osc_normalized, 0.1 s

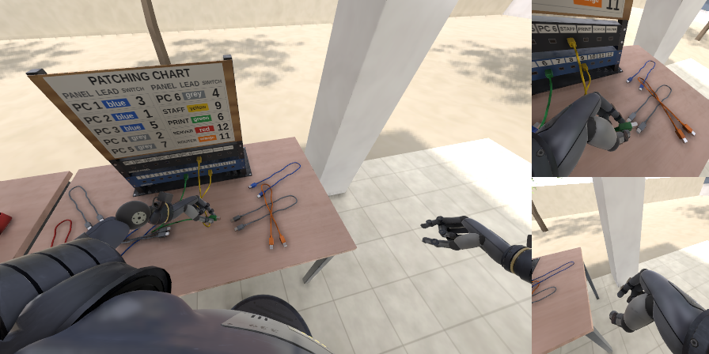R 448 -336 992, 9 64 -77, 99 -14 0, 17, tips 15 25 124, 15 69 126, 6 43 74, -10 40 66, -22 39 60. L 340 295 903, 6 -70 -71, -95 -27 19, 4, tips 16 -32 124, 16 -57 125, 7 -45 65, -10 -42 57, -22 -41 52. Base. Head 18 50. Camera 122 24 1461, 61 20 -76, 31 -95 0

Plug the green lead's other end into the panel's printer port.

[0.000, 0.000, 0.000, 0.000, 0.000, 0.000, 0.66, 0.000, 0.000, 0.000, 0.000, 0.000, 0.000, 0.000, 0.000, 0.000, 0.000, 0.000, 0.000, 0.000, 0.000, 0.000, 0.043, 0.024, 0.040, -0.017, 0.049, 0.074, 1.00, 0.011, -0.007, -0.004, 0.000, 0.000, 0.000, 0.000, 0.000, 0.000, 0.000, 0.000, 0.000, 0.000, 0.000, 0.000, 0.000, 0.000, 0.000, 0.000, 0.000]
